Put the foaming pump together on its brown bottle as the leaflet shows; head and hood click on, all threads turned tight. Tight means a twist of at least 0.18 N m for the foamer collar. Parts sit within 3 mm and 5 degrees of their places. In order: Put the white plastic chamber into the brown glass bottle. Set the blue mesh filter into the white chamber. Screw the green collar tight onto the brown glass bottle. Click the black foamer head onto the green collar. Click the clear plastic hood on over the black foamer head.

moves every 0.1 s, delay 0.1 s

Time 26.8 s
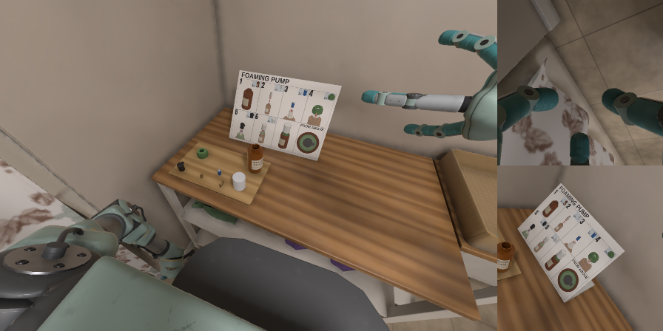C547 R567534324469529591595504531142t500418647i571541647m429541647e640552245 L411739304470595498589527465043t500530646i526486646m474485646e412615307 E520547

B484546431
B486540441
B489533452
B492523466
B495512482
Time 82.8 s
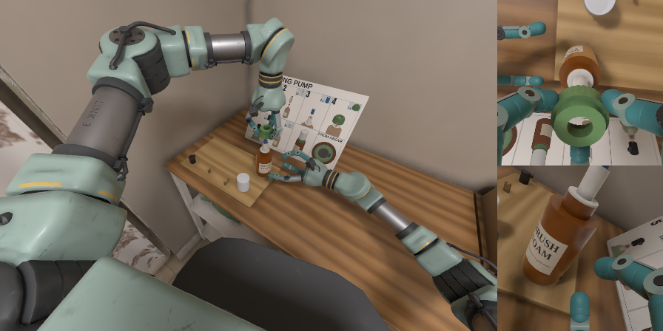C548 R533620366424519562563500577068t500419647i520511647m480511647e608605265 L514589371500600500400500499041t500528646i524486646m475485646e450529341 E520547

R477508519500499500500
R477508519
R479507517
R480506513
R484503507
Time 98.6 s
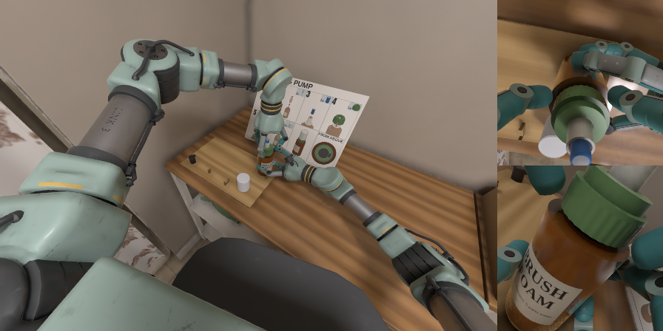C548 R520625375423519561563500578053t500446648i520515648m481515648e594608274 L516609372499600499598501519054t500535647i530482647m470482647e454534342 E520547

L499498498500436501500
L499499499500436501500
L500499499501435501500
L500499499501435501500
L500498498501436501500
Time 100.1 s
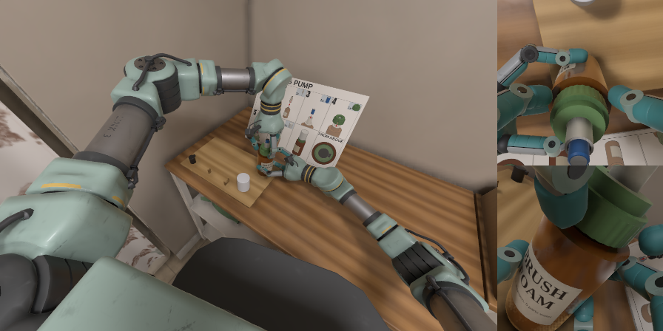C548 R520625375423519561563500578053t500446648i520515648m481515648e594608274 L516609372499600499403500523054t500535647i530482647m469482647e452540343 E520547

hold
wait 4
L499499499
hold
hold
Lt500495500i496503500m504503500
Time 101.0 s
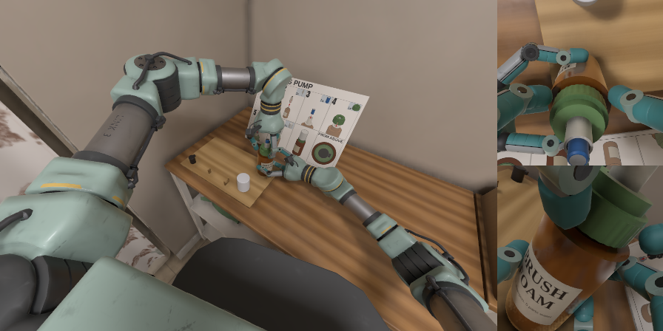C548 R520626375423519561563500578053t500446648i520515648m481515648e594608274 L516609372499600499403500522054t500535647i530482647m469482647e452540343 E520547

hold
Lt500495500i496503500m504503500
Lt500495500i496502500m505503500
Lt500495500i499500500m505502500
Lt500497499i496502499m504502499
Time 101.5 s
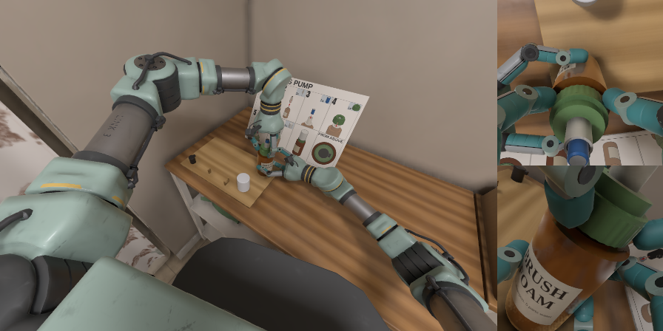C548 R520626375423519561563500578053t500446648i520515648m481515648e594608274 L516609372499600499403500522045t500530647i527484647m474485647e452540343 E520547

Lt500491496i488507495m511506495
Lt500486494i480512491m518511491
L500499498500511500500t500484494i478513490m521512490
L500499498500532500500t500484494
L500498498500552500500
L500499499500562499500i480512491
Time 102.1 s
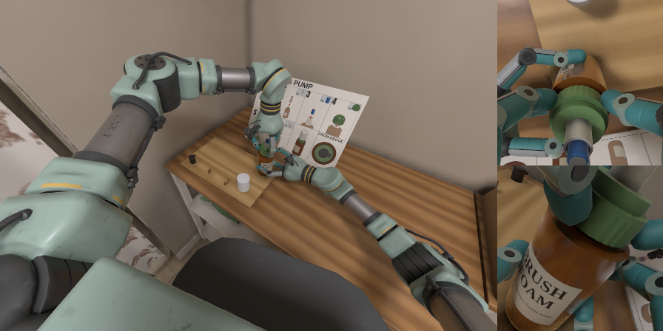C548 R520626375423519561563500578053t500446648i520515648m481515648e594608274 L516609372499600498406500535041t500528646i525485646m475486646e453539343 E520547

L500499499500564499500
L500499499500564499500
L500498498500564499500
L500498498500565500500
L500498498500565500500
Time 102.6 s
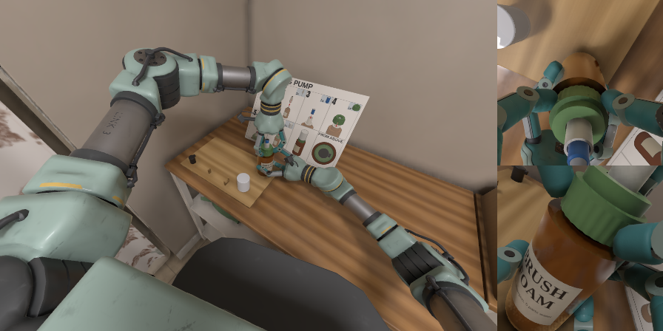C548 R520626375424519562563500578053t500446648i520515648m481515648e594608274 L516609372499600499474501597041t500528646i525485646m475486646e453537343 E520547

L500498499499565500500
L499498499499564499500
L499499499499564499500
L499499498500564499500i481513491
L500499498500565499500
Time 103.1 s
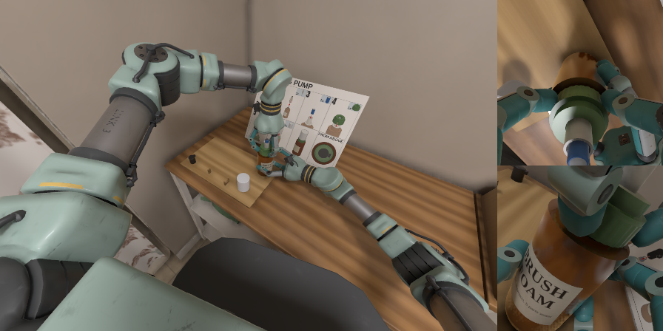C548 R520626375424519562563500578053t500446648i520515648m481515648e594608274 L516609372499600499566502575041t500528646i525485646m475486646e454535342 E520547

L500499498500565499500
L500499499499565499500
L499498499499564500500
L499498499500564500500
L499499499500564500500
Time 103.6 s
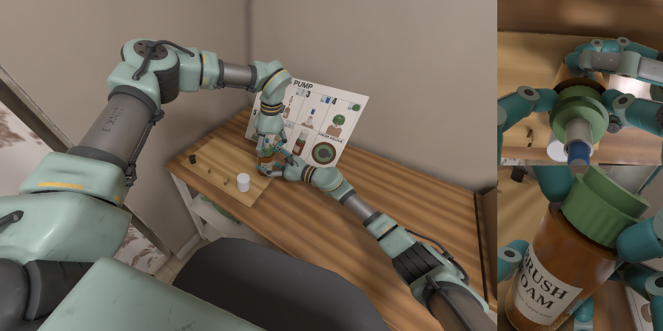C548 R520626375424519562563500578053t500446648i520515648m481515648e594608275 L516609372499600499599501487041t500528646i525485646m475486646e454533342 E520547

L500499499499565499500
L500499499499565499500
L500499499499565499500
L499499499500553500500
L499499499500532500500
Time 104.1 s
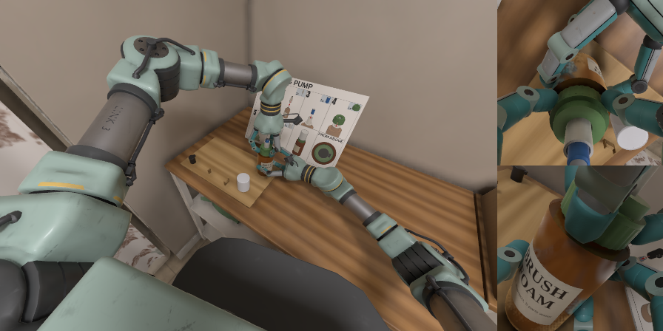C548 R520626375424519562563500578053t500446648i520515648m481515648e594608275 L516609372500600499536499407041t500528646i525484646m474487646e455532342 E520547

Li483515492m523507491
L500498498i485517492
Lm525504490
hold
L500498498500506500500i486518492
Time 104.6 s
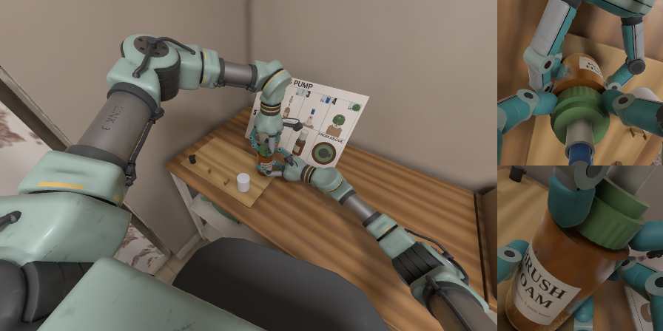C548 R520626375424519562563500577053t500446648i520515648m481515648e594608274 L516609372499600499519499402041t500528646i523483646m473489646e455532342 E520547

L500498499500514500500
L500498499500517500500
L499498499500513500500i486519491m525504490
hold
Li486520491m525502490
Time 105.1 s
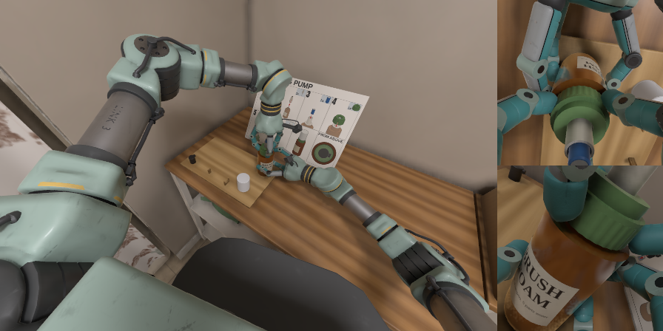C548 R520626375424519563564500577052t500446648i519514647m481515648e594608274 L516609372499600499504499400041t500528646i523483646m473489646e455532342 E520547

hold
Li487521491m525501490
Lt500492497i492509496m512503496
L500498498t500499500i499500500m500501500
L500497498t500501500i501499500m499499500
Lt500502500i502499500m498498500
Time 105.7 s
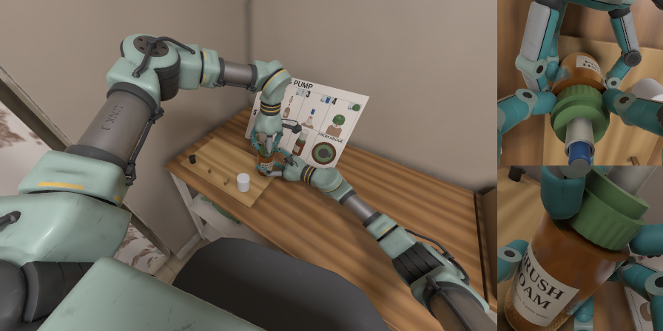C548 R520626375424519562564500577052t500446648i520514647m482515648e594608274 L516609372499600499503499400043t500530647i524482646m473490646e455532342 E520547

L500492499t500503500i504499500m497497500
L500485499t500507499i507498500m494495500
L500472499t500507499i506499500m495495500
L499459498t500505500i505500500m497495500
L492455499500495500500t500501500
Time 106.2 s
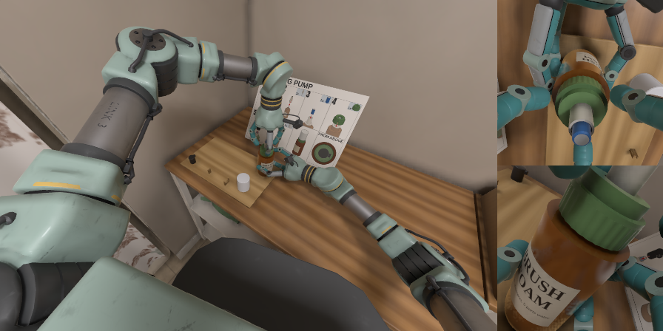C548 R520626375424519561563500578052t500446648i520514647m481515648e594608274 L516601372499600499502499400059t500538646i531480646m467483646e455527341 E520547

L478463501500487500500
L460479505500477500500m500499500
L445493508500470500500
L437502510500465500500
L434508510500464500500
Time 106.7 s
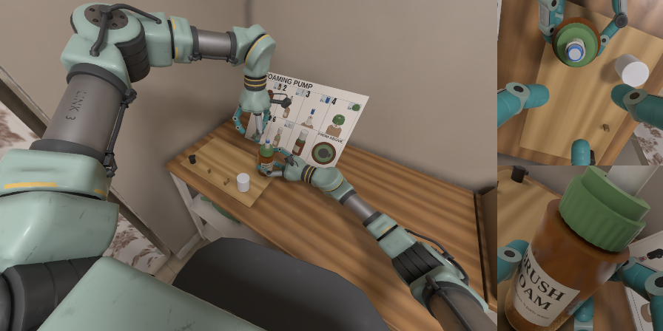C548 R520626375423519561563500578052t500446648i520514647m481515648e593608275 L502592374500600499529499404059t500538646i533481646m467482646e444521339 E520547

L435514509501467500500
L437521509501471500500
L439526508500475500500
L441531509500478501500
L443533509500480501500
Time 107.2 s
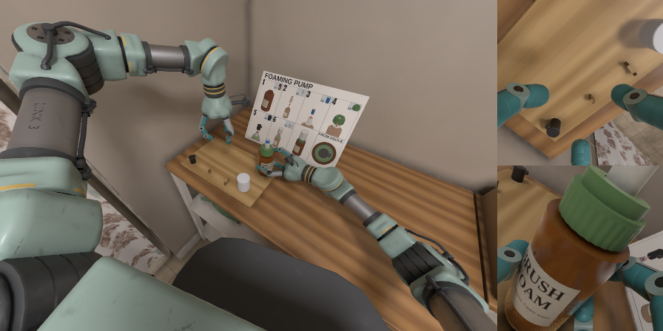C548 R520626375423519561562499578052t500446648i520514647m481515648e594608275 L474601379501600499569499428059t500538646i533481646m467481646e421526336 E520547

L443533509501481501500
L444533508501481500500
L446531507501482500500
L453527506500485500500
L465519505500489500500
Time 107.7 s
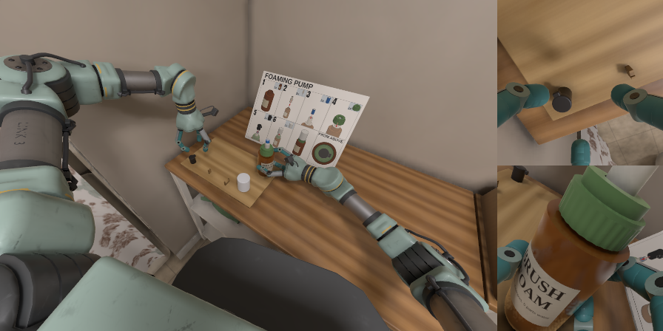C548 R520626375423519561563499578052t500446648i520514647m481515648e594608275 L449616383500600500587500451059t500538646i533481646m467481646e406536331 E520547

L479511502500493500500
hold
hold
hold
hold
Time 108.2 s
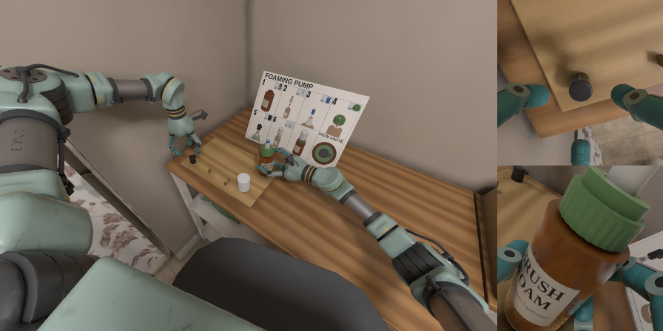C548 R520626375423519561563500578052t500446648i520514647m481515648e594608274 L441620384500600500591500458059t500538646i533481646m467481646e402540329 E520547

hold
L501498499
L502498499
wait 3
L501505498t500497500i497502500m503502500
L502513498t500496500i496503500m504502500
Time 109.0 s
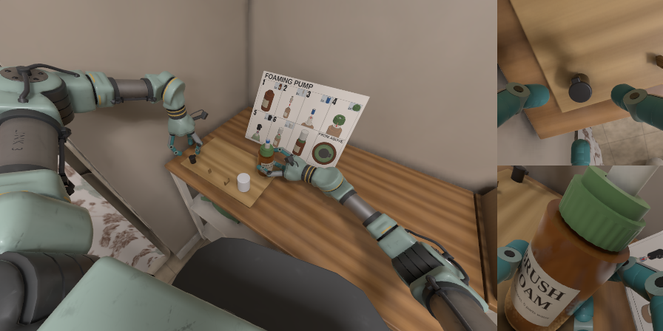C548 R520626375423519561563500578052t500446648i520514647m481515648e594608274 L442620384500600500591500458059t500538646i533481646m467481646e402540329 E520547

L502523498t500496500
L501528499t500496500i496502500m504502500
L500525499501499501500t500496500i496502500m504502500
L500518499t500496500i496502500m504502500
L501509498t500496500i496502500m504502500
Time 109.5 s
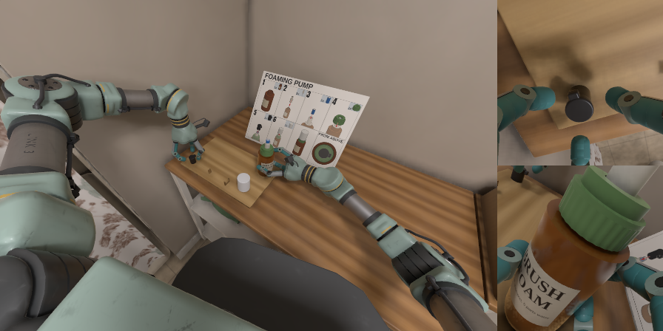C548 R520626375423519561563500578052t500446648i520514647m481515648e594608274 L442630384500600500591500459048t500532646i527484646m472484646e404545331 E520547

Lt500496500i496502500m504502500
Lt500496500i496502500m504502500
Lt500496500i496502500m504502500
Lt500496500i496502500m504502500
Lt500496500i496502500m504502500
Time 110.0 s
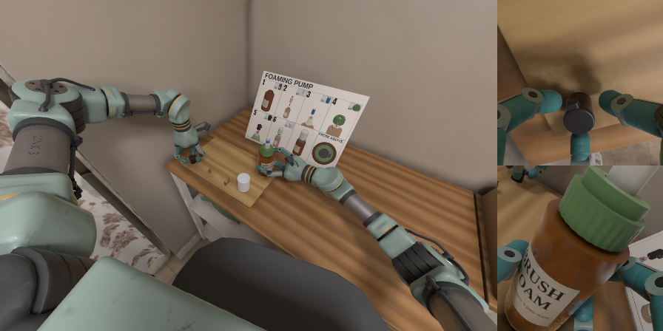C548 R520626375423519561563500578052t500446648i520514647m481515648e594608274 L442633384499600500591501459035t500526646i522487646m478487646e404546331 E520547

Lt500496500i496502500m504502500
Lt500496500i496503500m504502500
Lt500496500i496503500m504502500
Lt500496500i496503500m504502500
Lt500496500i498501500m504503500
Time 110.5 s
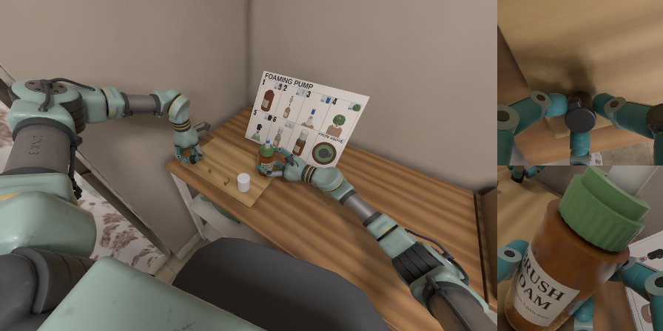C548 R520626375423519561563500578052t500446648i520514647m481515648e594608274 L442633384499600500591501459023t500520646i517490647m483490647e404546331 E520547

L500497499t500496498i493504497m507504497
L500491499t500490495i486508492m514508492
L501481499500501500500t500485492i479512487m520512487
L507467497500502500500i480511488m519511488e503483500
L515456496500504500500e507476501
L530454493500507500500i481511489e515474505
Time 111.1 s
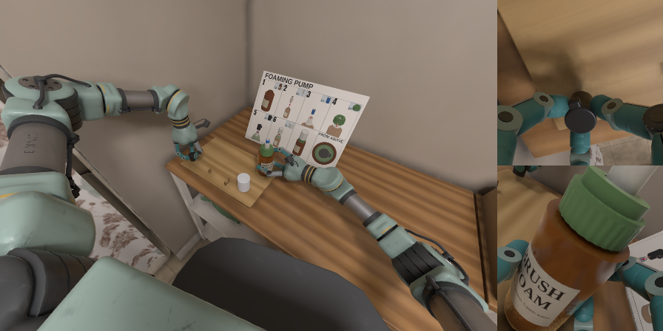C548 R520626375423519561563500578052t500446648i520514647m481515648e594608274 L443628384500600500591500458019t500518646i515491646m485491646e403544330 E520547

L543457491500511500500
L553462489499514501500
L555463489499514501500
L556463488499514500500
L555463488500514500500
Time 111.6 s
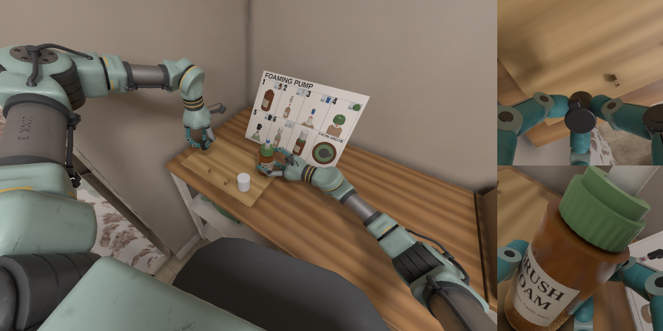C548 R520625375423519561563500578052t500446648i520514647m481515648e594608275 L460609381499600500583501444019t500518646i515492646m485491646e412532333 E520547

L555463488500514500500
L556464489500514500500
L556465489500514500500
L556468489500515500500
L556473489500515500500
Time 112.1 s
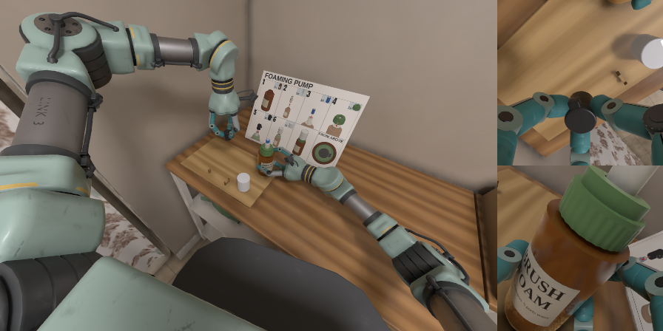C548 R520625375423519561563500578052t500446648i520514647m481515648e594608275 L484594377499600500569500428019t500518646i515492646m485491646e428523336 E520547

L555480488500516500500
L554490489500515500500
L551497490500515500500
L541501491500512500500
L529501493500509500500
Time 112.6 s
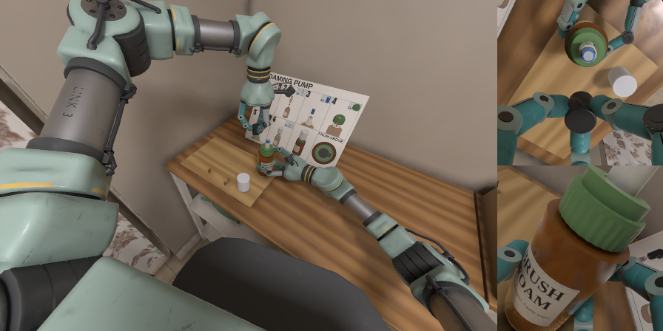C548 R520625375423519561563500578052t500446648i520514647m481515648e594608275 L508587373499600500551500414019t500518646i515492646m485491646e448519338 E520547

L515500496
hold
hold
hold
hold
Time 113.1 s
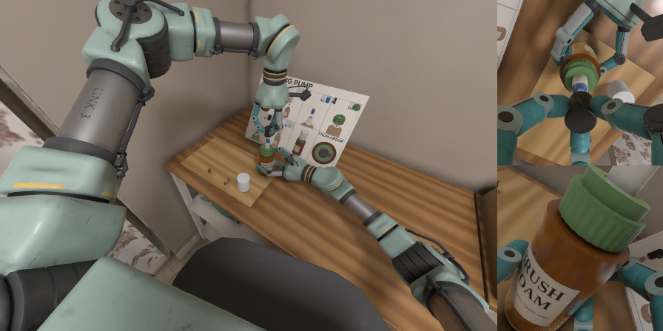C548 R520625375423519561563500578052t500446648i520514647m481515648e594608275 L516587372499600500544500410019t500518646i515492646m485491646e455519338 E520547

hold
L499500498
hold
hold
L499499499
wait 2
L500503499501499500500
